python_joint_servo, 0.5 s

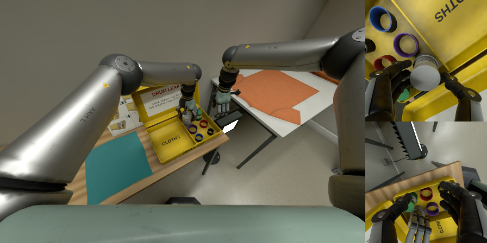R joints 110 24 -125 82 -65 21 -48, 615 -198 135, 0 1 -100, -97 -25 0, 58, tips 0 -39 145, 23 37 147, 0 37 147, -23 36 146. L joints 99 -9 -126 54 -63 28 52, 625 -26 75, 0 0 -100, 26 97 0, 66, tips 0 41 145, 23 -38 146, 0 -42 147, -23 -38 146. Torso joints 781. Base. Head 0 52. Camera 132 -1 650, 61 0 -79, 0 -100 0
right.servo_j([1.914, 0.428, -2.187, 1.426, -1.139, 0.371, -0.841])
right.gripper.move(0.058)
right.move_thumb(0.000, -0.039, 0.145)
right.move_index(0.023, 0.037, 0.147)
right.move_middle(0.000, 0.037, 0.147)
right.move_ring(-0.023, 0.036, 0.146)
left.servo_j([1.719, -0.155, -2.201, 0.949, -1.096, 0.481, 0.911])
left.gripper.move(0.066)
left.move_thumb(0.000, 0.041, 0.145)
left.move_index(0.023, -0.038, 0.146)
left.move_middle(0.000, -0.042, 0.147)
left.move_ring(-0.023, -0.038, 0.146)
torso.move(0.781)
base.move(0.000, 0.000, 0.000)
head.move(0.002, 0.906)

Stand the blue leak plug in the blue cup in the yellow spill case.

right.move_thumb(0.000, -0.038, 0.145)
right.move_index(0.023, 0.037, 0.146)
right.move_middle(0.000, 0.038, 0.147)
right.move_ring(-0.023, 0.037, 0.146)
left.servo_j([1.741, -0.145, -2.188, 0.969, -1.110, 0.485, 0.913])
left.gripper.move(0.063)
left.move_index(0.023, -0.040, 0.146)
left.move_middle(0.000, -0.039, 0.147)
left.move_ring(-0.023, -0.039, 0.146)
